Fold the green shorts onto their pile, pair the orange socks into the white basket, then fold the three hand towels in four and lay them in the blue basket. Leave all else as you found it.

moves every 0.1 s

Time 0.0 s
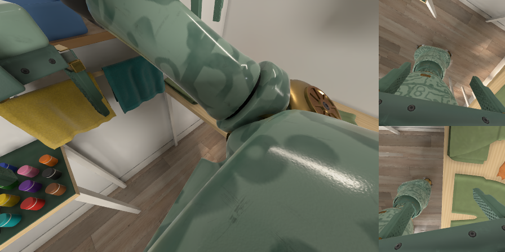C552 R516529356500600499553501585110e474502304 L461540269500600499553501585110e419497212 E442552

hold
E490492
E465471
E434445
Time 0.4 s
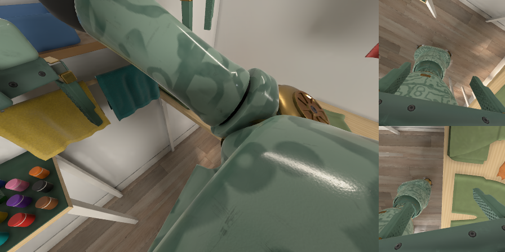C548 R506530356500600499546500589110e469504301 L458541265500600499546501589110e421498205 E438548

E410426
E406423
E423437
hold
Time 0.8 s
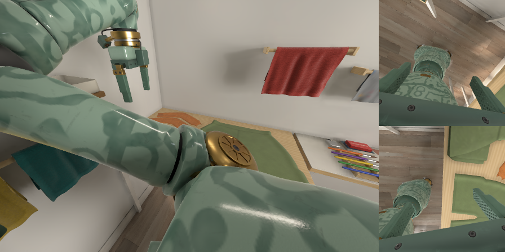C531 R459537346500600499511501599110e444511281 L447549244500600499511501599110e435505174 E417531

R501500500
hold
L501499500
hold
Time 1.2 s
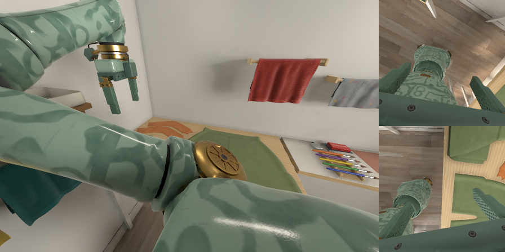C529 R454538344500600499506501600110e442512278 L446549241500600499507501600110e437506171 E414529

hold
hold
E504500
E520499
E546498
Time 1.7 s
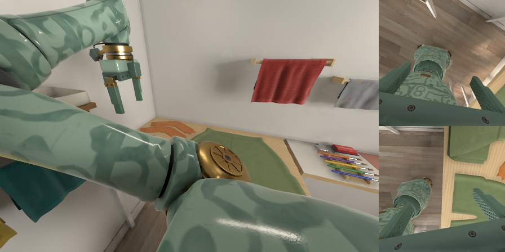C529 R459538346500600499511501599110e444512281 L447549244500600499511501599110e435506174 E417529

E578497
E608497
E632496
E649495
